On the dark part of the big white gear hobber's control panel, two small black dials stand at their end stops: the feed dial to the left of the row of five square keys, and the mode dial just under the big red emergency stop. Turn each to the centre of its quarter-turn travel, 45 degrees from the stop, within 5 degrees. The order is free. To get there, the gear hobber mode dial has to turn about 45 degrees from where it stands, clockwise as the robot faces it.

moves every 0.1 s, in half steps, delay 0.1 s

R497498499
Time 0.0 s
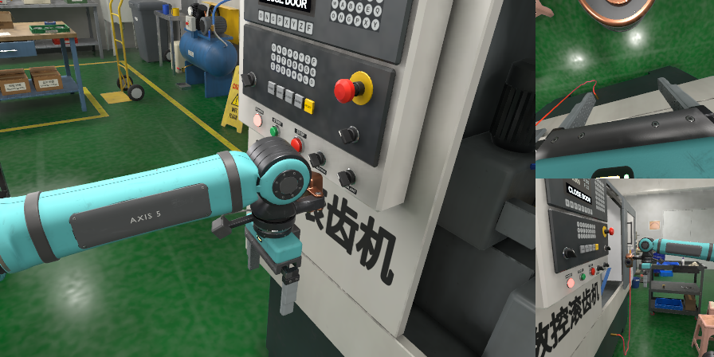C529 R505629383500600500453500588110

R502492503501498495500
R507484512504494486500
R514472520505490476500
R519464528507486468493
R523458533508484461500
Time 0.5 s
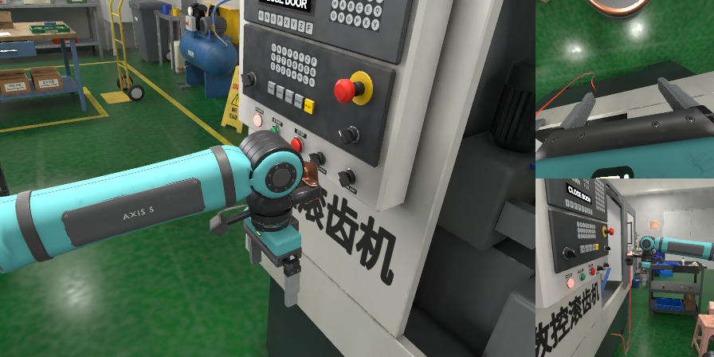C529 R508625386513599503448504585103

R527454535508482458491
R527452535508482458500
R525452536508482458490
R525452536508482458500
R524452537508480458491
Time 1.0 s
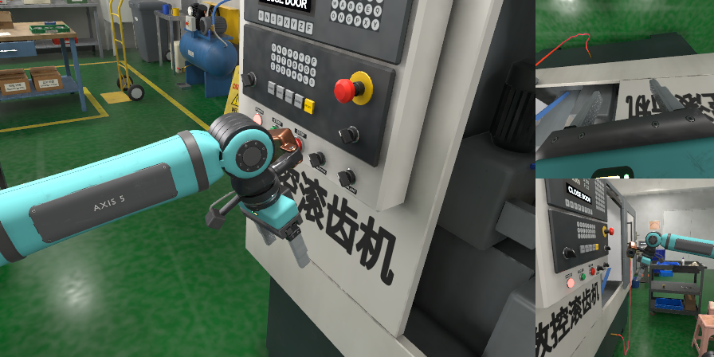C529 R514614395543590513440517578084

R524450537507480459500
R524450537507482459491
R524450537507482459500
R523450535508482458491
R520448535508482458500
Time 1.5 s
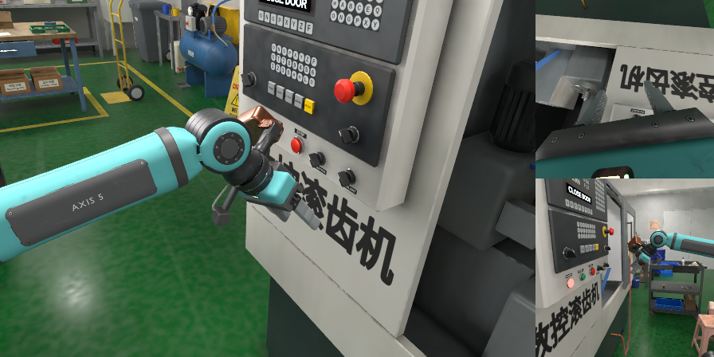C529 R520603404566571526437534570057

R520448535507482457491
R521448536506484458500
R521448536506484458490
R519446537506484458500
R518446536506484458494
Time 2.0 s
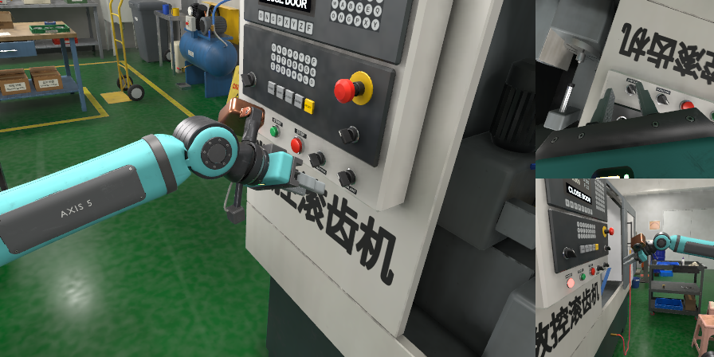C529 R525593412580547537441549564038

R517446537506484458500
R517446537507484457500
R516446535507484457500
R516446535506486458500
R514454531506488462500
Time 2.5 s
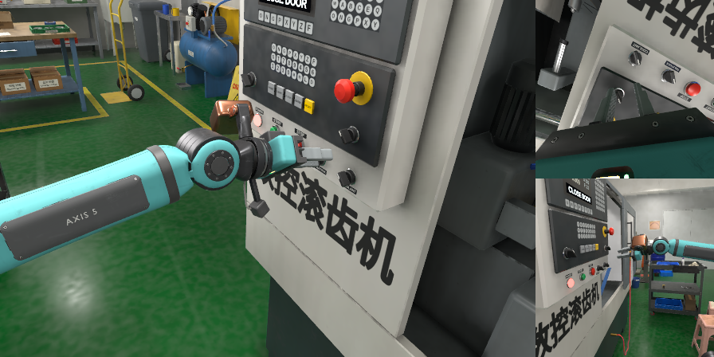C529 R529579421585514550454566560032

R511462526505490469500
R506474515503494482500
R501486506501496490500
hold
hold
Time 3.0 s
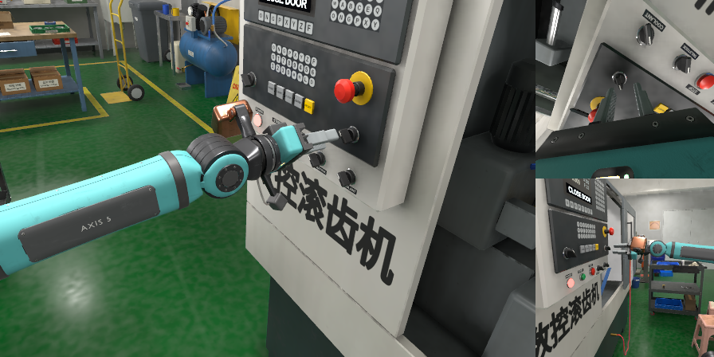C529 R531574425584500555461571559032

hold
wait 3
R496496498
hold
hold
hold
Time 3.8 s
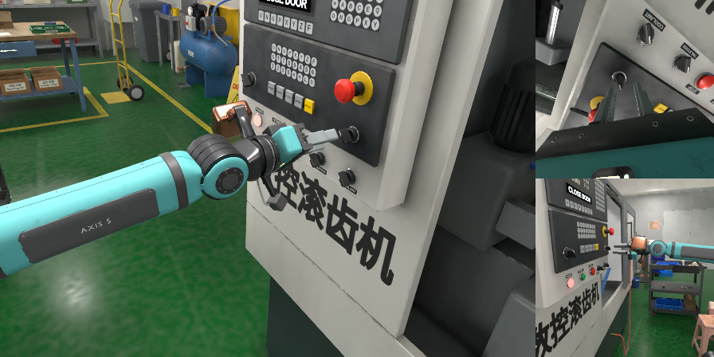C529 R531574425584500555461571559032

R499498498
R510496497500502500500
R520494498
R529494502
R529496506
R526496508
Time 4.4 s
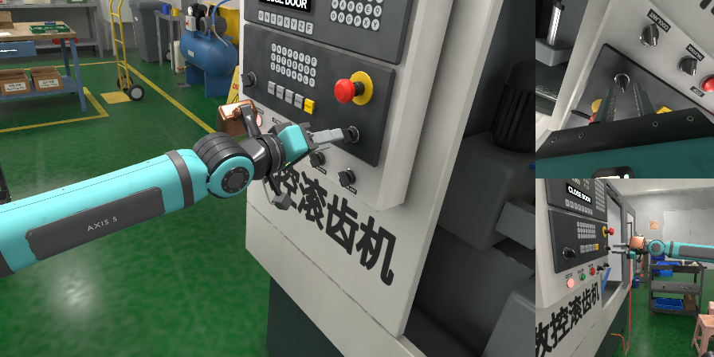C529 R535574425584500554462571559032

R522498510
R516496507
R509496504
R503496501
hold
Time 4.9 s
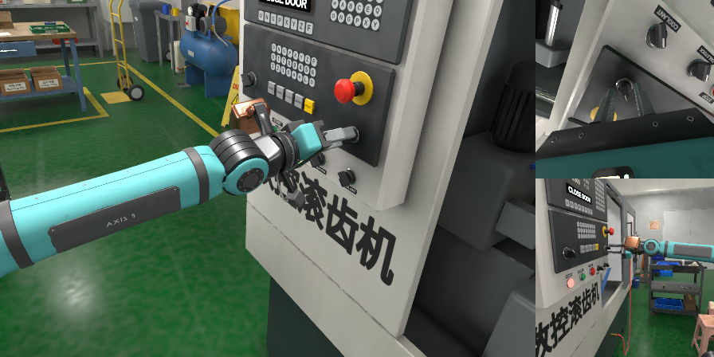C529 R539573427584500554462571559032

hold
R497498499500500500468
hold
hold
hold
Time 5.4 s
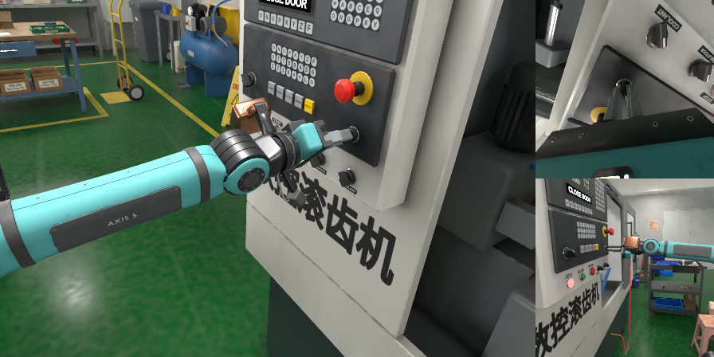C529 R540573427584500554462571559009

R497498499504500502500
R497498499515500510500
R497498499530500520500
R497498499548500532500
R497498499561500538500
